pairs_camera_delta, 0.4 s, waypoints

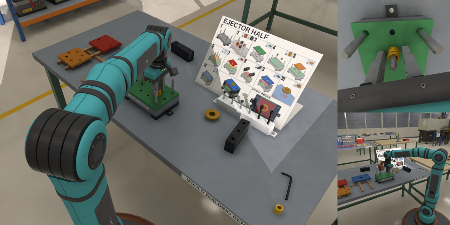R -41 -84 1117, -1 73 69, -56 57 -61, 31. Base. Camera 793, 1 -72 -69

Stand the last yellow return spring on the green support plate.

position x=+0 y=-18 z=-16 rotation rx=+0.4 ry=+0.0 rz=-0.1 grip=+6 | base forward=+0 left=+0 turn_left=+0.0
